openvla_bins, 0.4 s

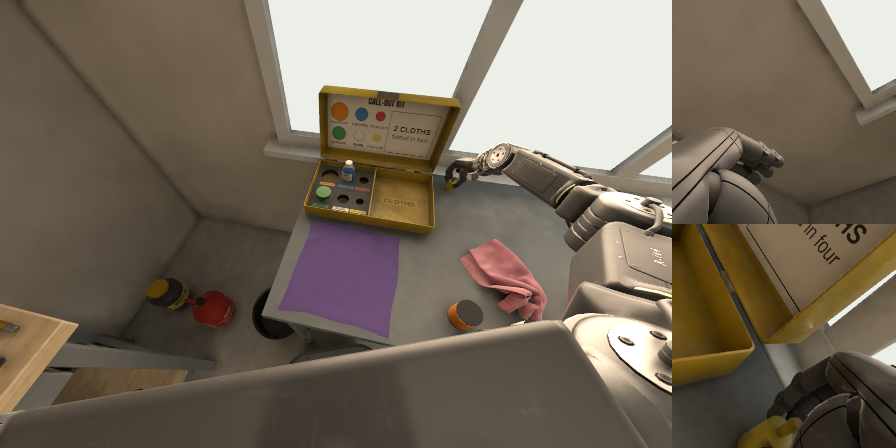R 396 -143 763, 0 55 83, -32 -79 52, 17, tips 13 23 104, 20 53 105, 5 52 105, -8 34 53, -18 33 48. L -408 -205 171, 0 56 83, 15 82 -55, 81, tips 13 10 103, 18 -89 104, 3 -90 105, -11 -90 102, -24 -88 86. Base. Head -9 56. Camera 594, 0 -55 -83

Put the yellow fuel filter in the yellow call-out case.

129 124 112 128 128 128 5 128 128 128 128 127 128 128 127 128 128 128 126 128 128 126 128 128 128 128 128 128 255 128 128 128 128 128 128 128 128 128 128 128 128 128 128 128 128 128 128 128 128
